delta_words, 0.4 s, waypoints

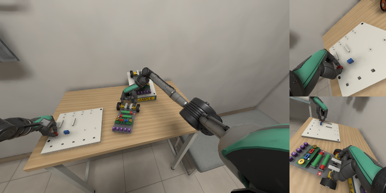R -84 444 470, -4 94 -33, -99 0 12, 36, tips 16 11 124, 15 82 126, 6 43 75, -10 40 66, -21 39 59. L -417 459 272, 0 100 0, 23 0 -97, 0, tips 15 -37 124, 16 -56 125, 6 -43 67, -10 -40 59, -21 -39 54. Base. Head -24 34. Camera 1346, 2 63 78, 100 -4 0

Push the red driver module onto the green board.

R right 1 down 9 tipaway 0 close 1t495501500i500501499m500500500r500501500l500500500 L right 23 up 46 away 7 cw 1 open 1t503476490i505524488m500499497r500499497l500499498 B500500500 E501500
